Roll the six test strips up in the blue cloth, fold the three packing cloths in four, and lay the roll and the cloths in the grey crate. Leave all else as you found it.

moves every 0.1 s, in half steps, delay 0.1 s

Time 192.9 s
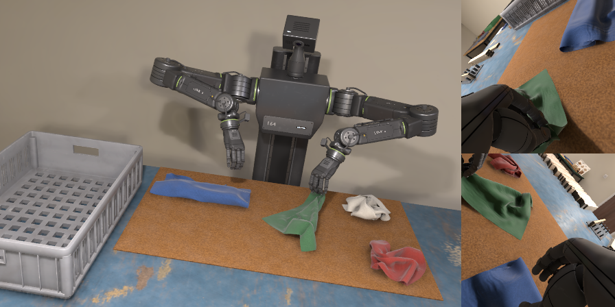C524 R521668609500600500541500409036t513515604i518564605m503564605r490564602l476566592e447613671 L590680601500600500570500571000t516461603i519450605m505461606r490462602l477460592e678622639

R533510464498464499500
R535510461498462499500
R535510461498462499500
R536510459497462500500
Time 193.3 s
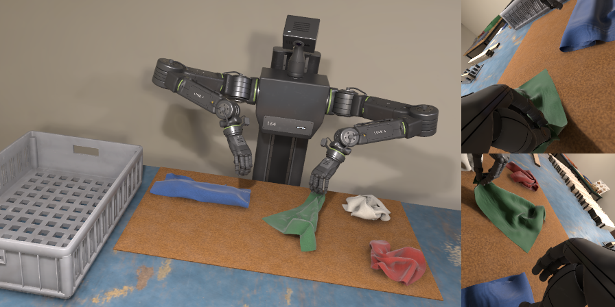C524 R526670602500600501559500419036t513515604i518564605m503564605r490564602l476566592e451612664 L590680601500600500570500571000t516461603i519450605m505461606r490462602l477460592e678622639

R536510459497462500500
R536512459500462500500
R535514461500462500500
R537516462500460500500
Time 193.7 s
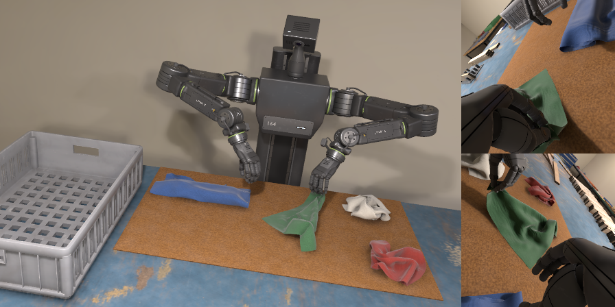C524 R532672595500600501576501435036t513515604i518564605m503564605r490564602l476566592e456612656 L590680601500600500570500571000t516461603i519450605m505461606r490462602l477460592e678622639

R539518462498460499500
R542520461498460499500
R545524461498462499500
R547528462498462499500e553532447
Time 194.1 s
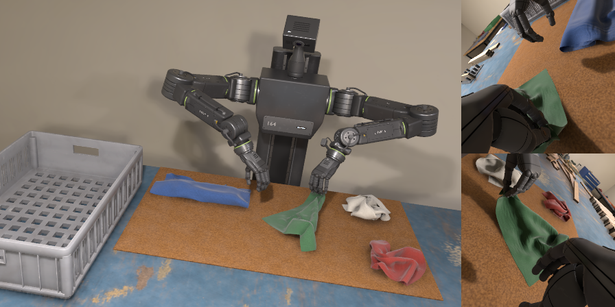C524 R539676588500600501589501454036t513515604i518564605m503564605r490564602l476566592e462616647 L590680601500600500570500571000t516461603i519450605m505461606r490462602l477460592e678622639

R547530462500462500500
R545530464499464502500
R543528467497466500500
R540526472498472499500
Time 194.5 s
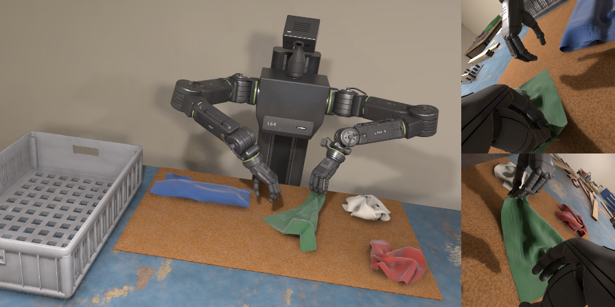C524 R547681581499600501597501475036t513515604i518564605m503564605r490564602l476566592e472622637 L590680601500600500570500571000t516461603i519450605m505461606r490462602l477460592e678622639

R535524475498474499500
R528518481500480500500
R522516483500482500500
R516510487498488499500
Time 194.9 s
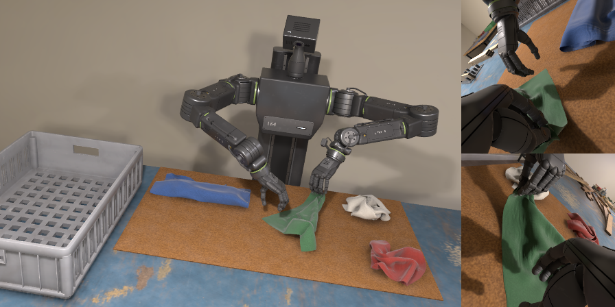C524 R553685576500600501600500490036t513515604i518564605m503564605r490564602l476566592e481628632 L590680601500600500570500571000t516461603i519450605m505461606r490462602l477460592e678622639

R511508491498490499500
hold
hold
R500500503
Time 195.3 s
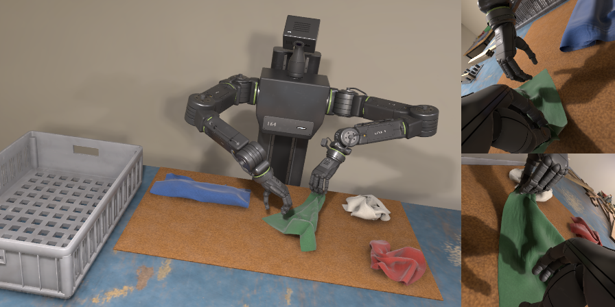C524 R555686575500600500600500496036t513515604i518564605m503564605r490564602l476566592e485631629 L590680601500600500570500571000t516461603i519450605m505461606r490462602l477460592e678622639

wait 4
R498498503
hold
hold
hold
R498506503
R496516502
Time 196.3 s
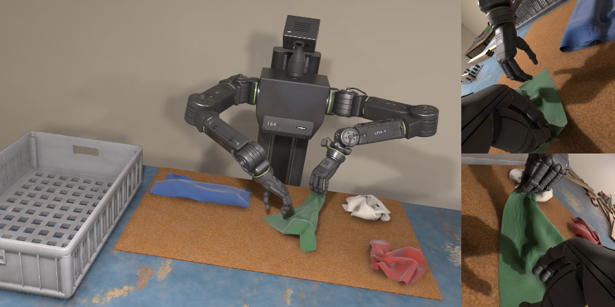C524 R555686575500600500600500496036t513515604i518564605m503564605r490564602l476566592e485631630 L590680601500600500570500571000t516461603i519450605m505461606r490462602l477460592e678622639

R495528504
R496534502
R495534504
R496532502e507512497
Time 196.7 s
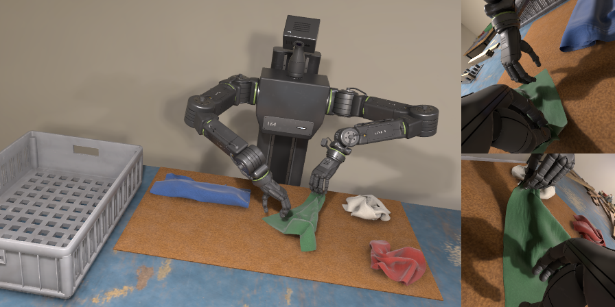C524 R554690575500600500600500496036t513515604i518564605m503564605r490564602l476566592e485633630 L590680601500600500570500571000t516461603i519450605m505461606r490462602l477460592e678622639

R496524502e507508497
R498518503
hold
hold
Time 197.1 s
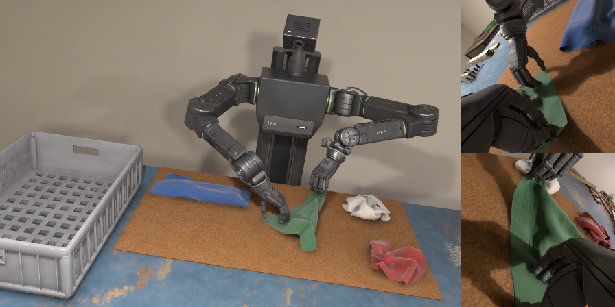C524 R554695575500600500600500496036t513515604i518564605m503564605r490564602l476566592e485635630 L590680601500600500570500571000t516461603i519450605m505461606r490462602l477460592e678621639

hold
Rt500502500i500498500m500498500r500497500l501498500
Rt500505500i500496500m500495500r500495500l501496500
Ri500496500r500495500
Ri500496500m500495500r500495500l500496500
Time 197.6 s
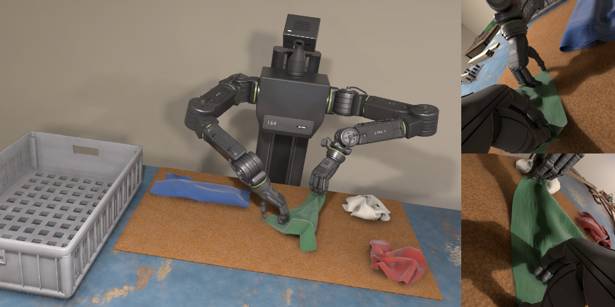C524 R554695575500600500600500496034t512516604i518562605m503562605r490561602l477564592e485635630 L590681601500600500570500571000t516461603i519450605m505461606r490462602l477460592e678621639

Rt501504500i500496500m500495500r500495500l500496500
Ri500496500r500495500l500496500
Rt500504500i500495500m500495500r500495500l500495500
Rt500504500i500495500m500495500r500495500l500495500
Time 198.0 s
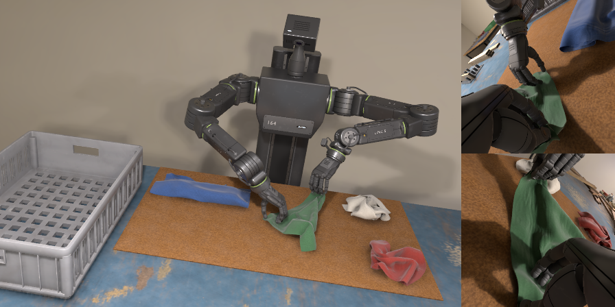C524 R554695575500600500600500496026t512518604i518558605m503556605r490555602l477559592e485635630 L590680601500600500570500571000t516461603i519450605m505461606r490462602l477460592e678621639

Rt500505500i500495500m500495500r500495500l500495500
Rt500505500i500495500m500495500r500495500l500494500
Rt501506500i500495500m500495500r500495500l500494500
Rt501506500i500494500m500495500r500495500l500494500
